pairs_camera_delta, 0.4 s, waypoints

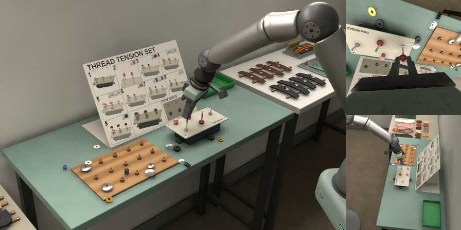R 50 -8 1432, -30 74 60, -49 42 -76, 20. Base. Camera 1685, 4 -86 -50

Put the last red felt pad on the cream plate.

position x=-1 y=+9 z=+6 grip=-5 | base forward=+0 left=+0 turn_left=+0.0
